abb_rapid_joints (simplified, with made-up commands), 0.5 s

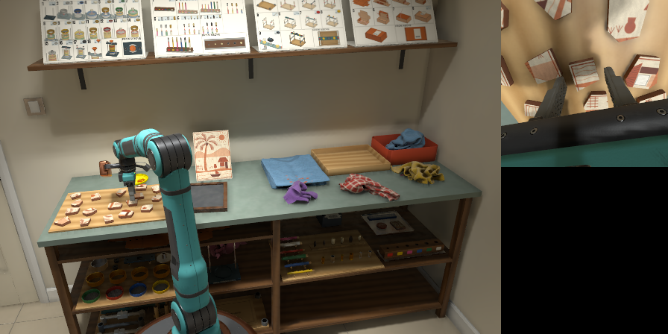R joints -62 1 110 0 69 -69, 337 516 58, -1 0 -100, -75 -66 0, 56. Base. Camera -784 -725 905, 79 45 -42, 48 -88 -3
MoveAbsJ [-61.8,0.7,109.8,0.3,69.4,-69.5], v10, fine, tool0;
g_MoveTo 55.7;
Set_base [0.0,0.0,0.0];

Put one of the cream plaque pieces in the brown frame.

MoveAbsJ [-62.0,1.6,111.6,-0.2,66.8,-69.0], v50, fine, tool0;
g_MoveTo 43.9;
Set_base [-0.1,0.1,0.0];
